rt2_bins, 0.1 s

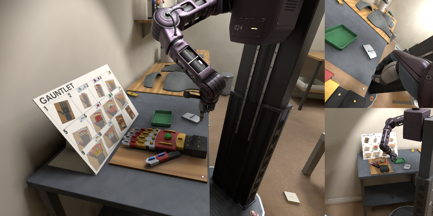R 252 -27 115, 0 -4 -100, -72 -69 3, 8, tips 13 25 105, 13 53 106, 5 37 62, -9 33 55, -18 34 49. Base. Camera 724 403 478, -48 -74 -47, -84 54 2

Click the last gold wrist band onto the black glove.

0 130 120 127 132 130 130 229 128 127 128 128 129 128 128 128 128 128 128 128 128 128 128 128 128 128
